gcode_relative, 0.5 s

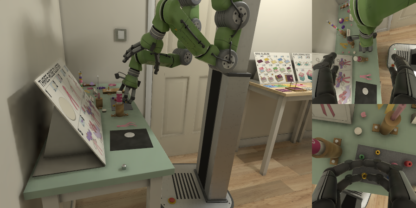R 426 20 33, 32 14 -94, 39 -92 0, 0, tips 18 -8 130, 18 5 130, -18 13 130, -18 -12 130. L 335 124 253, 38 -44 -81, -93 -16 -34, 126, tips 18 74 147, 18 -74 147, -18 -74 147, -18 74 147. Base. Camera 336 1015 378, -8 -94 -33, -100 7 4

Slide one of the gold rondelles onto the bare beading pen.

T1 G91 G1 X43.2 Y-4.2 Z96.1
